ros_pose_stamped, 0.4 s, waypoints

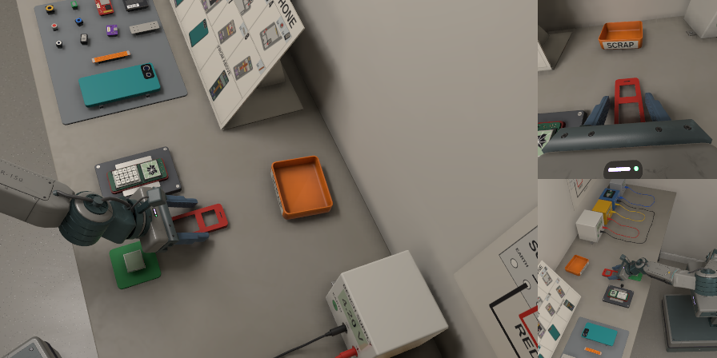R 648 1 19, 76 -25 -60, -32 -95 -1, 63. Base. Camera 422 -360 975, 36 32 -88, 77 -63 9
pose: {position: {x: 0.6482, y: 0.0006, z: 0.0189}, orientation: {x: 0.882, y: -0.144, z: 0.444, w: 0.069}}
gripper: {position: 0.0633}
base: {forward: 0.0000, left: 0.0000, turn_left: 0.000}

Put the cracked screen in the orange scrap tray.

pose: {position: {x: 0.6437, y: 0.0397, z: 0.0513}, orientation: {x: 0.884, y: -0.146, z: 0.440, w: 0.065}}
gripper: {position: 0.0473}
base: {forward: 0.0002, left: 0.0000, turn_left: 0.000}
